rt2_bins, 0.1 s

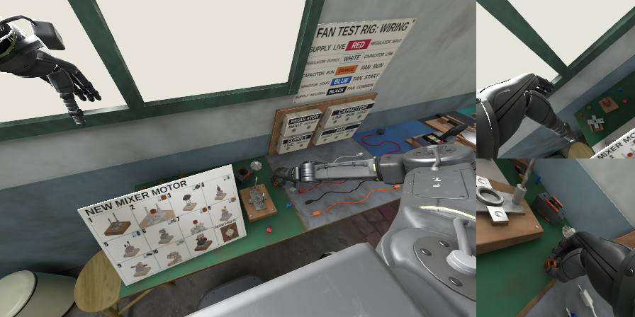R 464 -324 819, 5 3 -100, 89 44 5, 13, tips 12 26 104, 20 52 105, 5 50 105, -8 33 53, -17 33 48. L 499 177 1287, 0 0 -100, -100 0 0, 81, tips 13 10 103, 18 -89 104, 3 -90 105, -11 -90 102, -24 -88 86. Base. Camera 128 -25 1460, 63 -20 -75, -31 -95 0

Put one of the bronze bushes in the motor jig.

0 128 128 129 128 128 128 253 128 128 128 128 128 128 128 128 128 128 128 128 128 128 128 128 128 128 128 128 128 0 128 128 128 128 128 128 128 128 128 128 128 128 128 128 128 128 128 128
